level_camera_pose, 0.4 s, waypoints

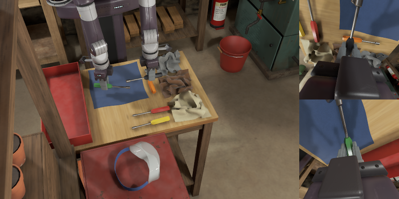R -236 1013 1026, -1 100 0, -13 0 -99, 22. L -21 979 1046, 0 100 0, -24 0 97, 22. Base. Camera 1874, -2 74 68, 100 3 0
R441753506499600500487500401022 L495745512500600500476500597022 B500500500

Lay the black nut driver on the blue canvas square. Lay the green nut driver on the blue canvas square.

R443754515500600501510501401017 L494745517500600500476500597017
